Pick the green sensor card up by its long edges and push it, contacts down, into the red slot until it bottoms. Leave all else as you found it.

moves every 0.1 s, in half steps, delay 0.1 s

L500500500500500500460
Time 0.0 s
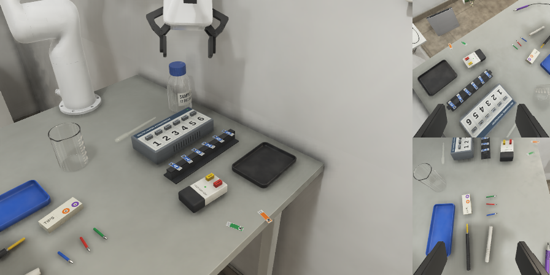C536 R418583329530582549571515431089e312489341 L489568419498584446401492492089e397490496

L504502491500494500460
L508506477500482500460
L515516456501472497460
L524526439503466496460
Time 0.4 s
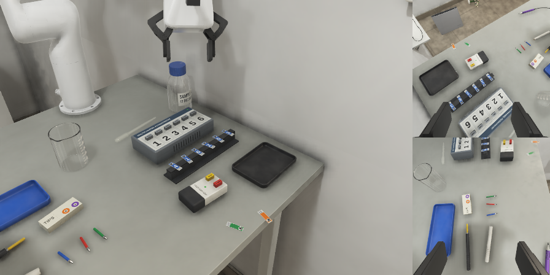C536 R418583329530582548571515431089e312489341 L491569414505584446402493480071e397490494

L527538424503466496460
L531546415501464497460
L532552412501466497463
L531556410500468496500
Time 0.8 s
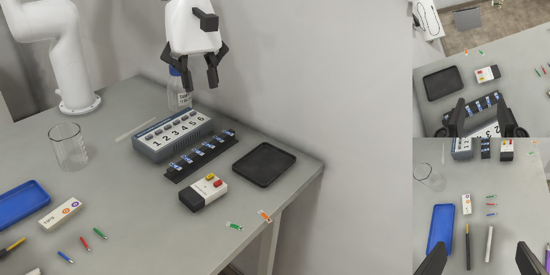C536 R418583329530582548571515431089e312489341 L497577400517585450409494458040e403489484

L531556415500468496500
L531558415500470496500
L530560417502470495500
L528566418503470496500
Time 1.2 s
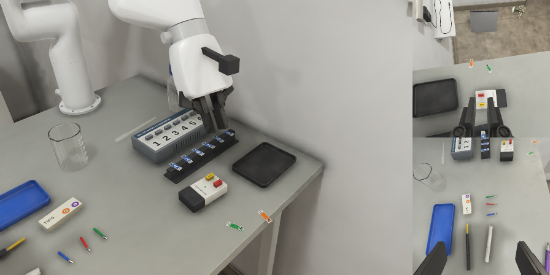C536 R418583329530582548571515431089e312489341 L504589381530585456421496439017e412492464

L529566420500468496500
L530568425500468496500
L524572430500466496500
L523572437502464495500
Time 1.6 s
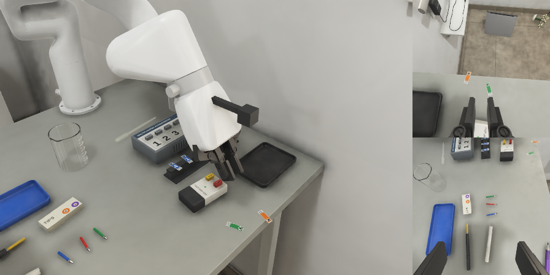C536 R418583329530582548571515431089e312489341 L510606363541585467440498420017e417506436

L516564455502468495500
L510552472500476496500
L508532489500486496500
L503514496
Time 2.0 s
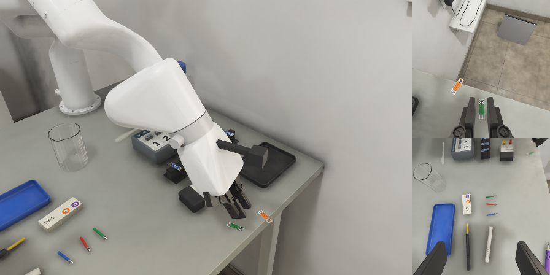C536 R418583329530582548571515431089e312489341 L513618357548584476455500411017e413518422

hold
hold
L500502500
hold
